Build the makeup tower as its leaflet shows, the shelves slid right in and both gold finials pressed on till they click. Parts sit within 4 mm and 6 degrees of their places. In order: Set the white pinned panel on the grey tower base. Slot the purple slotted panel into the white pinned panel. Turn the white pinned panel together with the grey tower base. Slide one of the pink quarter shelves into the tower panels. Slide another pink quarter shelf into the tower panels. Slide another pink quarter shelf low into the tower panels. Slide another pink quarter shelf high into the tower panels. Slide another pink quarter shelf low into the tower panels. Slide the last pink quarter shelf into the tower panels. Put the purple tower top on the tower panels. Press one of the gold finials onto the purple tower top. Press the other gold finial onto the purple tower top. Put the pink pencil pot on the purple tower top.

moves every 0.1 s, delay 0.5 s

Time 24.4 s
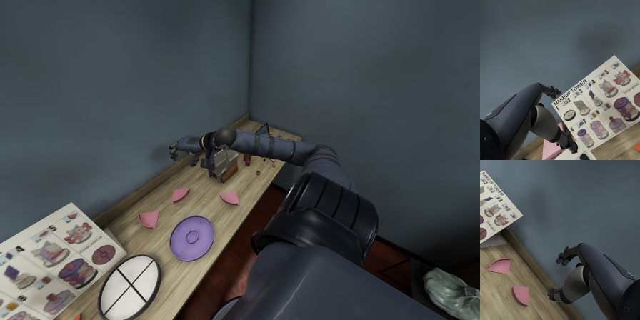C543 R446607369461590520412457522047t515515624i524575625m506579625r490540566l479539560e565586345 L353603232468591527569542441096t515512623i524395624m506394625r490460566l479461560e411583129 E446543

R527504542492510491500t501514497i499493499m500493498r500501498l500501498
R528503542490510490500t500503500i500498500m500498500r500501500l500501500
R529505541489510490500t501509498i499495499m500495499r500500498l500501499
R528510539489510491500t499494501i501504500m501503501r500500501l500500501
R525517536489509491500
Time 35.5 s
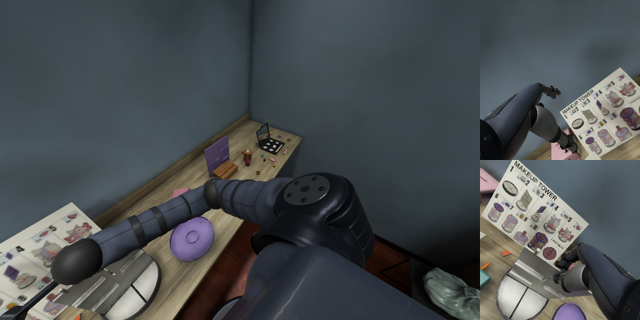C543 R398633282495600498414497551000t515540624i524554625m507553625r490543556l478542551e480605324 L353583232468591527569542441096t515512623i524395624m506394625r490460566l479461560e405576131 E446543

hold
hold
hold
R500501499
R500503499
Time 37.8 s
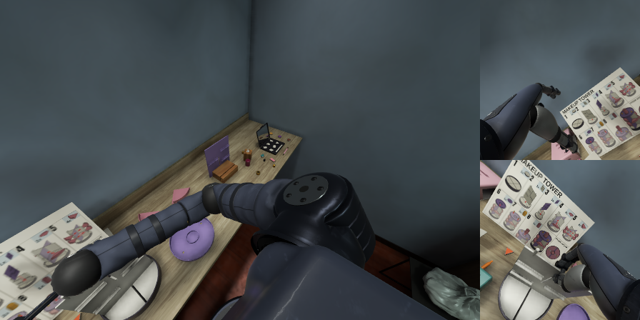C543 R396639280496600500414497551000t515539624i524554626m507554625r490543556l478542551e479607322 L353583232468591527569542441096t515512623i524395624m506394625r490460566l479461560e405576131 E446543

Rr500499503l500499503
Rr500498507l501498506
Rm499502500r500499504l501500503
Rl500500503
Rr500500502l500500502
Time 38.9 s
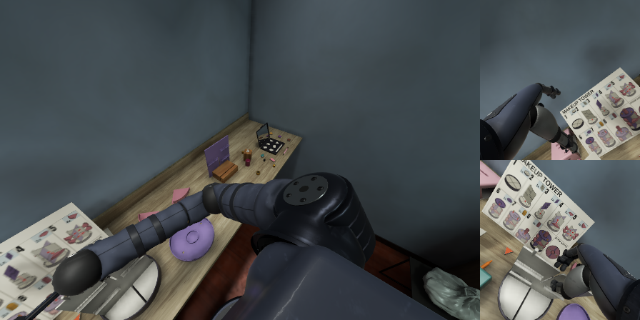C543 R397639280496600500414497551026t515526624i524567626m506567625r490541564l478540558e479607321 L353583232468591527569542441096t515512623i524395624m506394625r490460566l479461560e405576131 E446543

R500498500
R500489500e496493503
R500479500
R500473500
R500469500
R500461500
R501456502501500500500
R506466518503501503500e499484515
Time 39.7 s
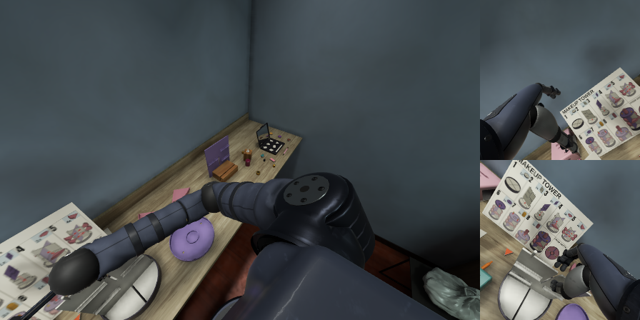C543 R396634280496600500414497551026t515526624i524567626m506567625r490540566l479539560e478605322 L353583232468591527569542441096t515512623i524395624m506394625r490460566l479461560e405576131 E446543

R511481535505501506500
R514493547506502507500
R515498550506502507500
R515500550507502508500
R514500549507502508500e541496528
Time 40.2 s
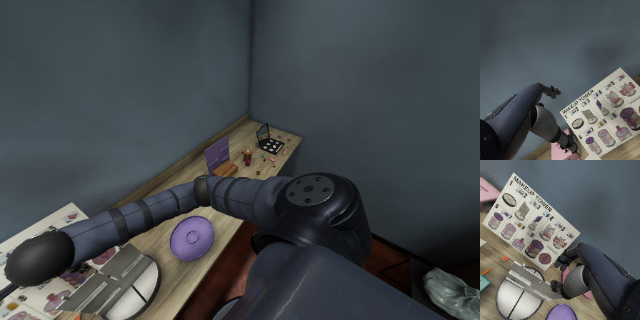C543 R397615284494600502414494551026t515526624i524567626m506567625r490540566l479539560e474597326 L353583232468591528569542441096t515512623i524395624m506394625r490460566l479461560e406576131 E446543

R515501548507502507500e541494526
R516501549507502506500e541494522
R517501549506502504500e540493519
R517500549506502503500e539490516
R518501548506503501500e537489514
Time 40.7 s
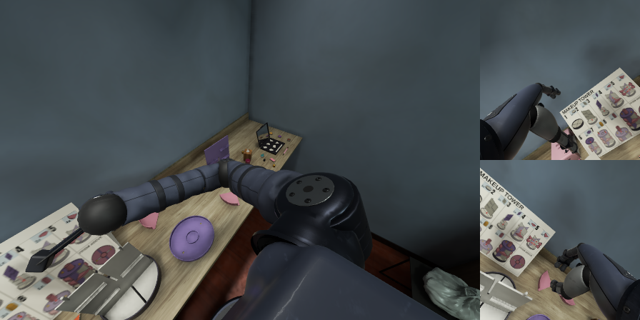C543 R404613310480597514418476552026t515526624i524567626m506567625r490540566l479539560e493596341 L353583232468591527569542441096t515512623i524395624m506394625r490460566l479461560e405576130 E446543

R519500547506503500500e535487512
R520500546505503498500
R521500547505503497500
R521500547505503496500
R522500546504503495500
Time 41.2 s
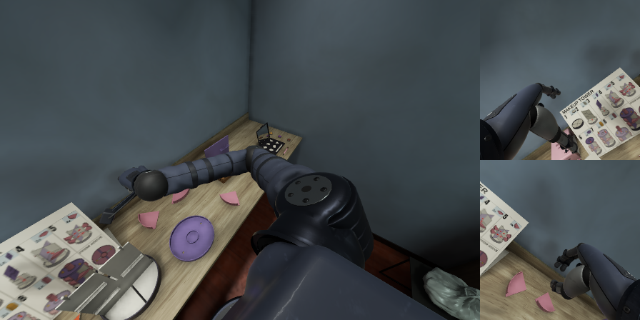C543 R413613337474593527422464552026t515526624i524567626m506567625r490540566l479539560e514591352 L353583232468591527569542441096t515512623i524395624m506394625r490460566l479461560e405576130 E446543

R522500545503503494500
R522500546503503494500e522482505
R523499546502502494500
R524499546501502494500
R524499545499503493500
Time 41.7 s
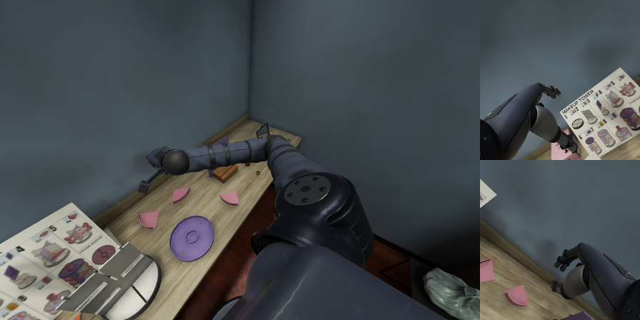C543 R425613364482591537423464552026t515526624i524567626m506567625r490540566l479539560e531584356 L353583232468591527569542441096t515512623i524395624m506394625r490460566l479461560e405576130 E446543

R525499545498503492500
R525499545498502492500
R525500545497502492500
R526499545496502492500
R526500544495502492500
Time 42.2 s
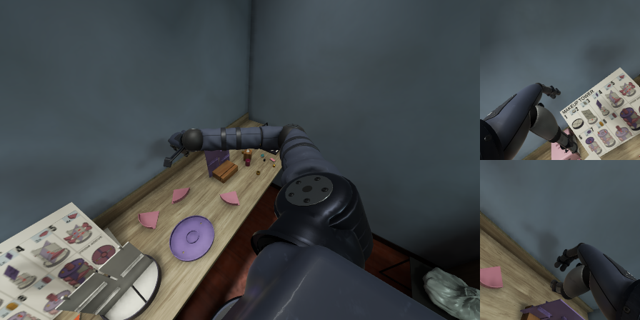C543 R438613389495592539422472556026t515526624i524567626m506567625r490540566l479539560e541575358 L353583232468591527569542441096t515512623i524395624m506394625r490460566l479461560e405576131 E446543

R526505543495502492500e496493502
R524511540496502492500
R518521530497502494500
R511530519498501496500
R506529509
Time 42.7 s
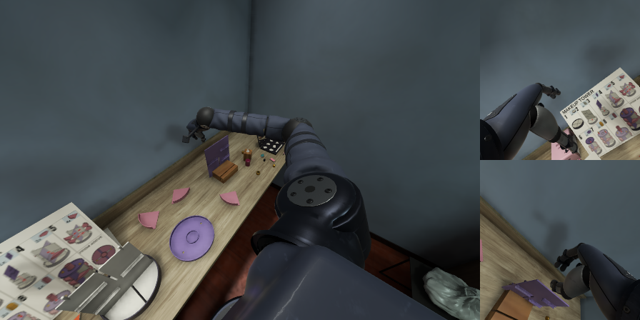C543 R454613416513594531421491560026t515526624i524567626m506567625r490540566l479539560e543571358 L353583232468591527569542441096t515512623i524395624m506394625r490460566l479461560e405576131 E446543

R502522503
R500511500
R500503499
hold
R500500500
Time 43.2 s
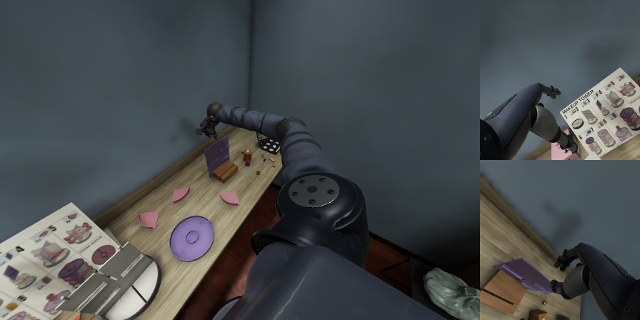C543 R462625428521594526422500562026t515526624i524567626m506567625r490540566l479539560e539573358 L353583232468591527569542441096t515512623i524395624m506394625r490460566l479461560e405576130 E446543

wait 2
R500509499
R499519499
R499522499
R500520500
R501517500
